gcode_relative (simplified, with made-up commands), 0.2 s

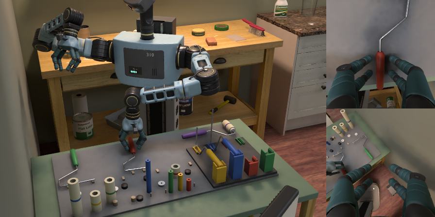R 382 -263 341, 53 -3 -85, -5 -100 0, 37, tips 19 -27 131, 19 27 131, -19 27 131, -19 -27 131. L 444 45 45, 3 -5 -100, 46 -89 5, 35, tips 19 26 131, 19 -26 131, -19 -26 131, -19 25 131. Base. Camera 1762 555 950, -85 -24 -46, -27 96 -1

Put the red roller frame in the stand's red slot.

T2 G91 G1 X0.4 Y0.0 Z-10.1 A0.0 B0.0 C0.0 S34.9
